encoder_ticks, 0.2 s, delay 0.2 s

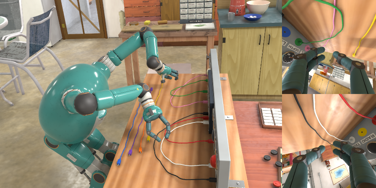R joints 151 82 -111 120 67 -94 47, 569 -349 925, 48 -55 -68, 87 39 30, 20, tips 0 -19 145, 12 19 147, -12 18 146. L joints 152 67 -107 121 81 -107 69, 520 270 922, 36 64 -68, -93 23 -28, 20, tips 0 19 146, 12 -18 147, -12 -18 147. Torso joints 300. Base. Camera 800 -1381 1717, -25 84 -47, 97 24 -8
3770,2986,782,3409,2808,974,2583,20,0,-19,145,12,19,147,-12,18,146,3774,2811,826,3420,2968,836,2830,20,0,19,146,12,-18,147,-12,-18,147,300,0,0,2048

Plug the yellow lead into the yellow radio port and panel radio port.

3777,2840,793,3417,2965,845,2862,20,0,-19,145,12,18,147,-12,18,146,3776,2953,776,3472,2978,779,2900,20,0,19,145,12,-19,147,-12,-18,146,300,0,0,2048
